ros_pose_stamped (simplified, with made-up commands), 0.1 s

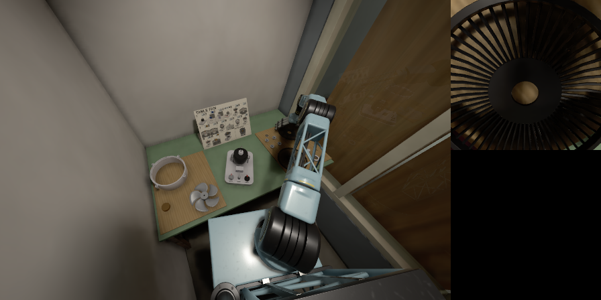R 828 -495 816, 0 2 -100, 42 91 2, 152, tips 0 -119 156, 30 118 160, 0 118 160, -30 118 160. Base. Camera 16 190 1700, 61 -10 -78, -16 -99 0
pose: {position: {x: 0.8275, y: -0.4955, z: 0.8165}, orientation: {x: -0.217, y: -0.976, z: -0.009, w: 0.000}}
gripper: {position: 0.1523}
thumb: {thumb_x: 0.0000, thumb_y: -0.1192, thumb_z: 0.1559}
index: {index_x: 0.0303, index_y: 0.1177, index_z: 0.1604}
middle: {middle_x: 0.0000, middle_y: 0.1183, middle_z: 0.1603}
ring: {ring_x: -0.0303, ring_y: 0.1177, ring_z: 0.1605}
base: {forward: 0.0000, left: 0.0000, turn_left: 0.000}

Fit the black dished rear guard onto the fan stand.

pose: {position: {x: 0.8267, y: -0.4955, z: 0.8012}, orientation: {x: -0.217, y: -0.976, z: -0.007, w: -0.003}}
thumb: {thumb_x: 0.0000, thumb_y: -0.1189, thumb_z: 0.1562}
index: {index_x: 0.0303, index_y: 0.1181, index_z: 0.1602}
middle: {middle_x: 0.0000, middle_y: 0.1183, middle_z: 0.1606}
ring: {ring_x: -0.0303, ring_y: 0.1181, ring_z: 0.1600}
base: {forward: 0.0001, left: 0.0000, turn_left: 0.000}
